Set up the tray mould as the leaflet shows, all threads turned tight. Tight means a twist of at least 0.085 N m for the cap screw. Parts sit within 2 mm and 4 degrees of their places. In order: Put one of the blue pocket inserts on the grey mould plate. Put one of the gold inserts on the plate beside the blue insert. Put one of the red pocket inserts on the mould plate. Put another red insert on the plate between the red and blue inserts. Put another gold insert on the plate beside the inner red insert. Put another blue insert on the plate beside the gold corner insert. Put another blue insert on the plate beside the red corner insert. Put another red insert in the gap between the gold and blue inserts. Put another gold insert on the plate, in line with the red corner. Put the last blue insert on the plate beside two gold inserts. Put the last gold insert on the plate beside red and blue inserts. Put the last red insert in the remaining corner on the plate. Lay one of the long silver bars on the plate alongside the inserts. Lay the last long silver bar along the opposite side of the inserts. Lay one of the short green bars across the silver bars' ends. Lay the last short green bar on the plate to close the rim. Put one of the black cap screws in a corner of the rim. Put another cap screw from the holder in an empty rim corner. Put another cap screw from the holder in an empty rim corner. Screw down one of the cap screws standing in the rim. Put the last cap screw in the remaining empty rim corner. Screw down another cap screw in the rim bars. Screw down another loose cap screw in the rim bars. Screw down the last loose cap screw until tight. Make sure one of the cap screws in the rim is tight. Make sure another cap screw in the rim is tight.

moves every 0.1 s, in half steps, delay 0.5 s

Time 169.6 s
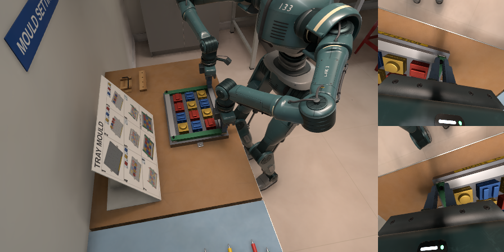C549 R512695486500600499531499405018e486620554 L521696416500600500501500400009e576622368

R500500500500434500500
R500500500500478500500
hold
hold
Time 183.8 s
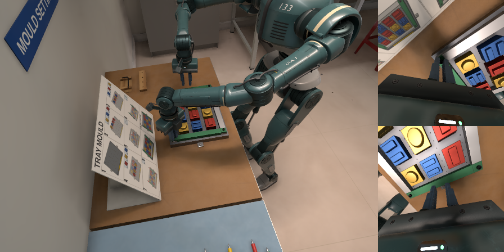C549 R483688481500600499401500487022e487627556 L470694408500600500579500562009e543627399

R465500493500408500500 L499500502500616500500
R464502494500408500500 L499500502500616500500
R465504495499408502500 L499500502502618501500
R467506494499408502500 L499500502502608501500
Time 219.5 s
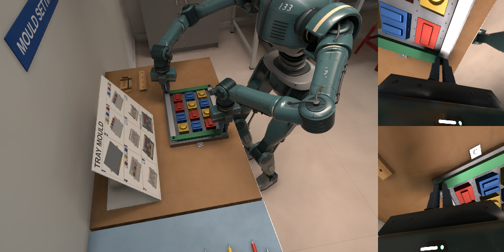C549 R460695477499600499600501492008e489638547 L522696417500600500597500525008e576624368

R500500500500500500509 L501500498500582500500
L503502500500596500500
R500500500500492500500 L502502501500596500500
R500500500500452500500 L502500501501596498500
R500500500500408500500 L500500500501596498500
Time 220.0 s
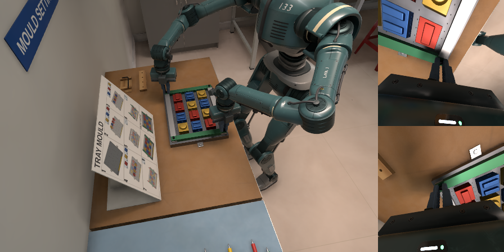C549 R460695477499600499600501492013e489638547 L522696417500600500598500520008e576624368

R500500500500390500500 L501500498500598500500e496484499
R500500500500388500500 L500500500499596502500
R500500500500386500500 L500500500500596500500
R500500500500384500500 L500500500500594500500
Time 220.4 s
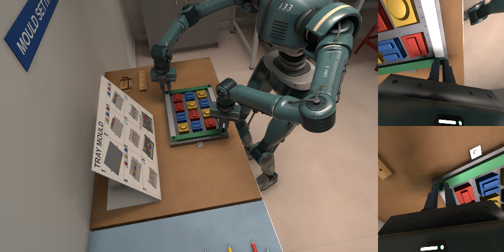C549 R460695477499600499600501508017e489637547 L522696417500600500586500449009e576622368

R500500500500386500500 L497500500500580500500
R500500500498386499500 L499500502500564500500
R500500500498386499500 L499500502500550500500
R499500502499388502500 L500500503500538500500
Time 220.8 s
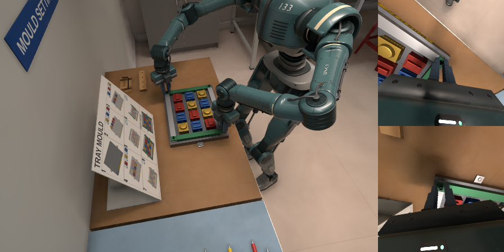C549 R460695477500600499568501574017e488634547 L522696417500600500539500408009e575620368

R500500500499386502500 L502500501500524500500
R500500500500386500500
R500500500500386500500
R500500500500394500500
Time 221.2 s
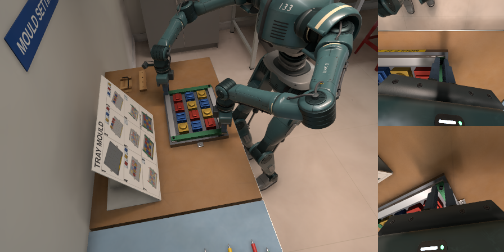C549 R460695477500600499486501599017e488632547 L522696416500600500484500401008e575619368

R500500500500434500500
R500500500500478500500
L500500503
hold
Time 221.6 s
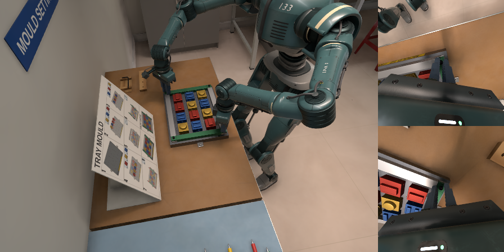C549 R460695477500600499410500544017e487630547 L522696416500600499470499405008e574619368

R500500500500500500483
hold
hold
hold
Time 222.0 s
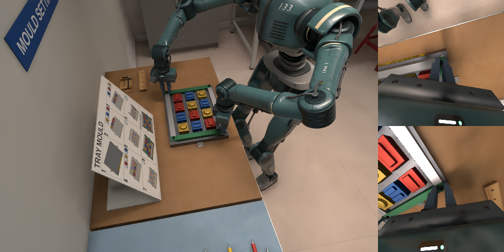C549 R460695477500600499401500516017e487630547 L522696416500600499470499405008e574619368

R500500500500502500500
R500500500500508500500
R500500500500512500500
R500500500500512500500
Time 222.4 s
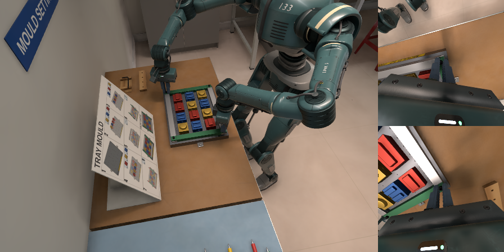C549 R460695477500600499401500516008e487630547 L522696416500600499470499405008e574619368

R500500500500512500500
R500500500500496500500 L500500500500500500500
hold
hold
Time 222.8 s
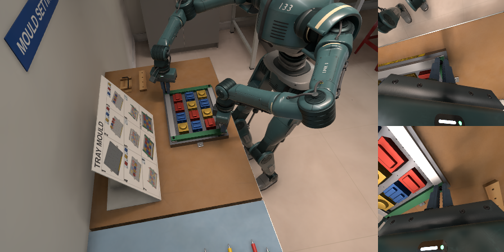C549 R460695477500600499402500520008e487630547 L522696416500600499470499405008e574619368

hold
hold
L500500500500500500514
hold
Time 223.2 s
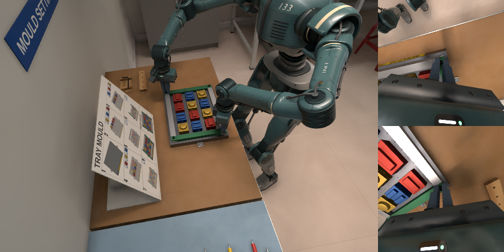C549 R460695477500600499402500521008e487630547 L522696416500600499469499405008e574619368

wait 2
R500500500500516500500 L500490500500498500500
R500498500500552500500 L502472501500496500500
R500498500500578500500 L511456512500488500500
R498498499500586500500 L528448532500476500500
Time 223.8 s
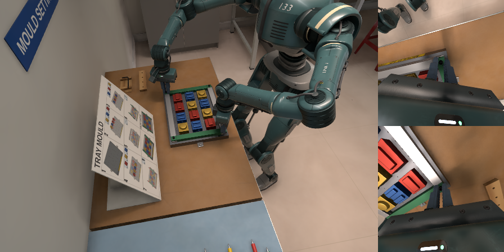C549 R460695477500600499402500521008e487630547 L522696416500600499469500405022e574619368

R500498500500588500500 L539450547500468500500
R500498500499588502500 L543460552500466500500
R500498500499580502500 L538470548500468500500
R500498500500566500500 L530478537500476500500
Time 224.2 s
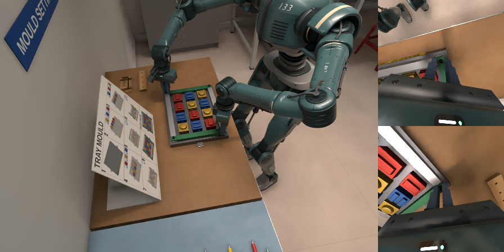C549 R460695477500600499411500545009e487630547 L522691417500600499472500404022e575616368

R500500500500556500500 L521486525501484498500
R500500500500546500500
R501500498500534500500
L500500500500500500500
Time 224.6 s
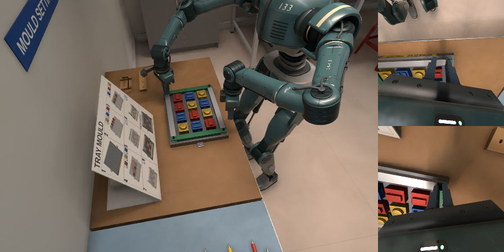C549 R460695477499600499464501593009e488632547 L532681428500600499498499400022e574614368

hold
hold
R501500498498502499513
hold
